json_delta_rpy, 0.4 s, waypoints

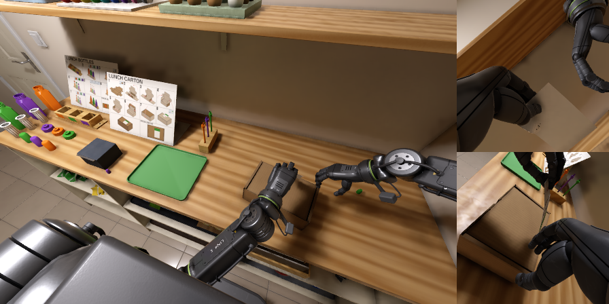R 498 -176 149, -5 1 -100, 26 97 0, 40, tips 13 13 104, 18 66 105, 3 66 105, -11 66 102, -23 68 92. L 482 -46 199, 85 -16 -50, -47 20 -86, 0, tips 13 -39 102, 18 -45 105, 4 -45 104, -9 -36 100, -22 -41 91. Base. Head 21 48. Camera 127 25 635, 62 24 -74, 36 -93 0

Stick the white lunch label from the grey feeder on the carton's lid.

{"right": {"position": {"x": -0.3, "y": 16.9, "z": 0.4}, "rotation": {"roll": 0.1, "pitch": 0.0, "yaw": 0.0}, "thumb": {"thumb_x": 0.0, "thumb_y": -0.4, "thumb_z": 0.4}, "index": {"index_x": 0.8, "index_y": 0.1, "index_z": 0.5}, "middle": {"middle_x": 0.8, "middle_y": 0.5, "middle_z": 0.5}, "ring": {"ring_x": 0.0, "ring_y": 0.1, "ring_z": 0.0}, "little": {"little_x": 0.0, "little_y": 0.3, "little_z": 0.0}}, "left": {"position": {"x": 0.0, "y": 0.8, "z": 0.1}, "thumb": {"thumb_x": 4.0, "thumb_y": -28.4, "thumb_z": -18.2}, "index": {"index_x": -2.0, "index_y": 27.7, "index_z": -18.8}, "middle": {"middle_x": 0.5, "middle_y": 15.9, "middle_z": -10.9}, "ring": {"ring_x": 0.0, "ring_y": 0.2, "ring_z": -0.1}, "little": {"little_x": 0.0, "little_y": 0.1, "little_z": 0.0}}, "base": {"forward": 0.0, "left": -13.5, "turn_left": 0.0}, "head": {"pan": -0.1, "tilt": 0.0}}
